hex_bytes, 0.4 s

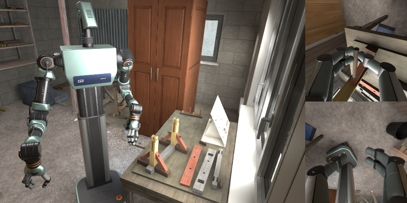R -548 788 731, -13 99 11, -99 -12 -6, 38, tips 0 -28 145, 12 27 147, -12 27 146. L -107 774 1078, -4 79 -61, 41 57 71, 6, tips 0 12 145, 12 -11 146, -12 -11 146. Base. Camera 915, 1 40 92, 100 -3 0

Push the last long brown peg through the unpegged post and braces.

800800800800800800B0A80080080080080080080080080078485F84476A8CB8A1FFF800800800800800800800800800800800800
